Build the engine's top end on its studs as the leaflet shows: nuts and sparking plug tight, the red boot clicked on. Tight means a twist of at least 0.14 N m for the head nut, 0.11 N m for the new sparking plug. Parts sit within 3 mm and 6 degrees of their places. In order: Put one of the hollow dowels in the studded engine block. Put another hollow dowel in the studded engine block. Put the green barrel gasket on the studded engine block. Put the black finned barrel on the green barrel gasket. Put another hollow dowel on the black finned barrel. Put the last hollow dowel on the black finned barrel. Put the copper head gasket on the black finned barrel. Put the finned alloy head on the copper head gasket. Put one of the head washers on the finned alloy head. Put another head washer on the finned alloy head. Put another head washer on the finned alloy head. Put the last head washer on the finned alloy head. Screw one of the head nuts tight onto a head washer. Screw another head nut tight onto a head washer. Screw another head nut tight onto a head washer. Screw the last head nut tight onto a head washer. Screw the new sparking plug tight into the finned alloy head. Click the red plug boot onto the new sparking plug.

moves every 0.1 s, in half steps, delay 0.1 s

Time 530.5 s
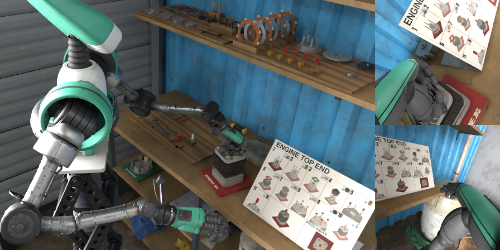C532 R524720455547581536588460474096t515479618i521615619m504616620r488616616l472611597e402681413 L554719546499600500400499502009t519471607i518437607m507457574r491460566l479461560e458686592

L493502532t495499500
L468504527t494499500
L459504519t491499500
L476502499t494499499
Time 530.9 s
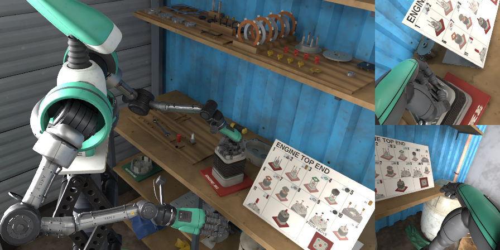C532 R524720455547580536588460474096t515479618i521615619m504616620r488616616l472611597e402681413 L551719549500600500400500502008t521470607i518436608m507457574r491460566l479461560e456687595

L493498480t499500500
L495500470i500502499
L504500471t501501500i500504498
L531502481i501505498
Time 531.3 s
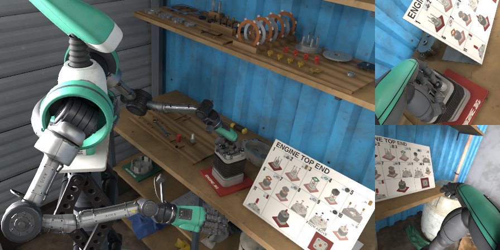C532 R525720456547581536588460474096t515479618i521615619m504616620r488616616l472611597e402681413 L549719548500600499400500501010t516469607i517433609m507457574r491460566l479461560e454688595

L541500499t501500500i501504499
L523498515i500501500
L505498525i500499501
L503500531
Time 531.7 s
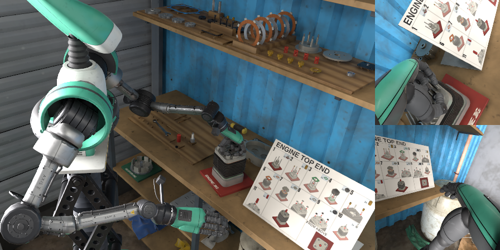C532 R524720455547581536588460474096t515479618i521615619m504616620r488616616l472611597e402681413 L554719546499600499400499502009t520471607i518438607m507457574r491460566l479461560e458687592

L495502531t495498499i500499500
L468502527t494498499
L459502519t490499499
L474502501e486504512
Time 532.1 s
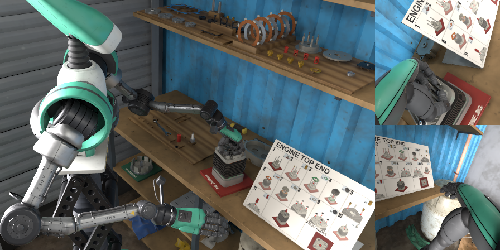C532 R524720455547580536588460474096t515479618i521615619m504616620r488616616l472611597e402681413 L551719549500600500400500502008t522470607i518436608m507457574r491460566l479461560e455688594

L493500480t499500500
L495500470
L505500469t502501500i501503499
L530500480i501505499
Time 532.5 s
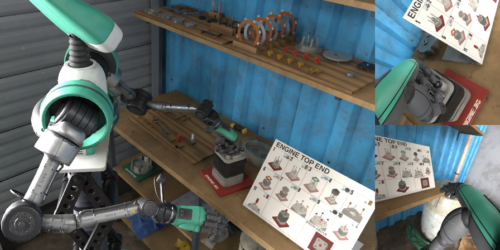C532 R525720456547581536588460474096t515479618i521615619m504616620r488616616l472611597e402681413 L549719548500600499400500501010t517469606i517433609m507457574r491460566l479461560e455688594

L541500499i500504499
L524498516i499501500
L505500525i500499500
L503502531
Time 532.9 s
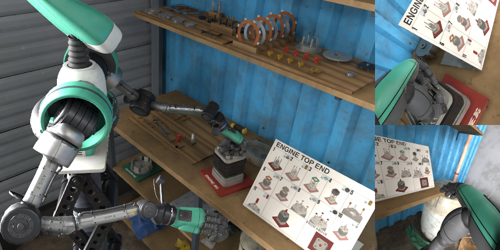C532 R524720455547581536588460474096t515479618i521615619m504616620r488616616l472611597e402681413 L554719546499600500400499502009t519471606i518438608m507457574r491460566l479461560e458686592

L493502532t495498500
L468502527t494498500
L457504518t490499500
L474502501t492500499
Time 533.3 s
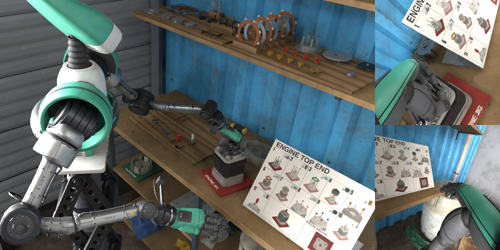C532 R525720455547581536588460474096t515479618i521615619m504616620r488616616l472611597e402681413 L550719550500600500400500501007t520469607i518436608m507457574r491460566l479461560e454688596

L493500482t499501500
L494500471
L505500469i500503499
L532500478t501500500i501505499
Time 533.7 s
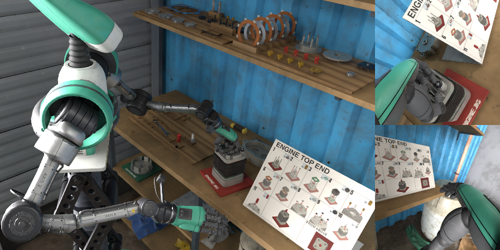C532 R525720456547581536588460474096t515479618i521615619m504616620r488616616l472611597e402681413 L548719549500600500400500501010t517470606i517433609m507457574r491460566l479461560e454688595

L541500499
L523498515i500501500
L504500526i500499500
L503502531
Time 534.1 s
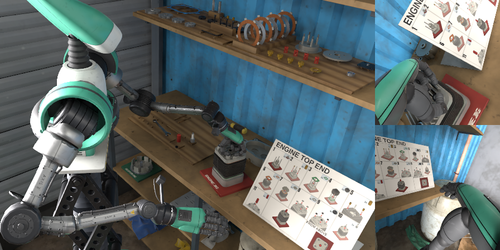C532 R524720455547581536588460474096t515479618i521615619m504616620r488616616l472611597e402681413 L554719546499600499400499502009t520471607i518437608m507457574r491460566l479461560e458687592

L495502531t495499500
L468502527t494499500
L455504525t490500499
L470502517
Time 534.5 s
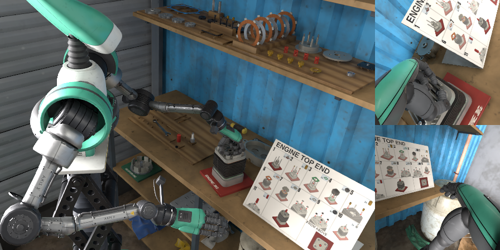C532 R524720455547580536588460474096t515479618i521615619m504616620r488616616l472611597e402681413 L551719549500600500400500502007t523469607i518436608m507457574r491460566l479461560e456688594

L488500505t499501500
hold
hold
hold
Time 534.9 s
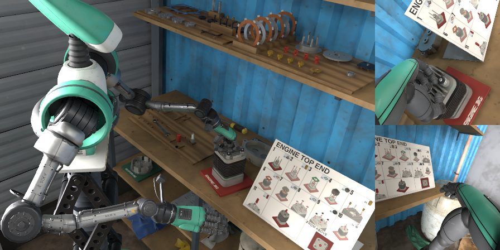C532 R524719456547581536588460474096t515479618i521615619m504616620r488616616l472611597e402681413 L547719552500600499400500501008t517470606i518436608m507457574r491460566l479461560e452689597

L502500487i500501500
L505502478
L500502469e511498488
L499502464
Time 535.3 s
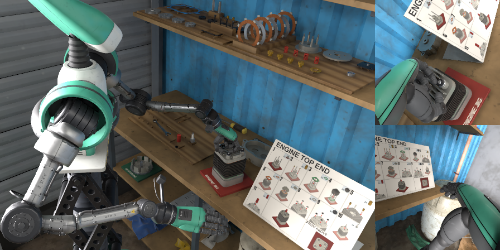C532 R524719456547581536588460474096t515479618i521615619m504616620r488616616l472611597e402681413 L548719551500600500400500501009t517470606i517435608m507457574r491460566l479461560e453689596

L519502473i501504498
L542502491i501505498
L533498508i500502499
L509500523i499500500
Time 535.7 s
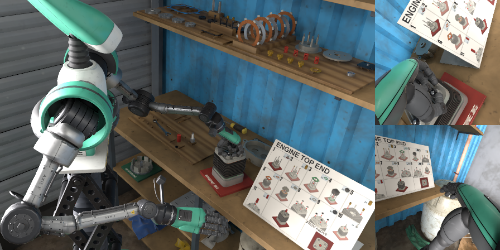C532 R524720455547581536588460474096t515479618i521615619m504616620r488616616l472611597e402681413 L553720545499600500400499502008t517470606i518437607m507457574r491460566l479461560e458687592

L502500530i500499501
L502502533t497498500
L479502528
L457502524
